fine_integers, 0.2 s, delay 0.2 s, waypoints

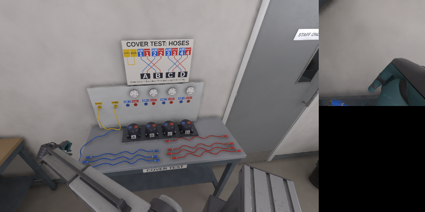R 838 -204 847, -20 -37 -91, 86 -51 1, 7, tips 14 29 121, 15 66 123, 6 36 87, -9 31 78, -19 32 71. Base. Head -64 35. Camera -7 92 1696, 35 -74 -58, -90 -43 0
83751,-20439,84719,24913,14130,-5402,734,1448,2890,12145,1524,6603,12272,633,3646,8666,-852,3117,7779,-1868,3209,7104,0,0,0,-11230,6149

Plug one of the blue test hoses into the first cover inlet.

83035,-20358,80252,24512,14571,-5560,679,1368,2907,12151,1612,6635,12259,634,3582,8657,-835,3121,7798,-1753,3289,7117,17,-20,-9,-11187,6162
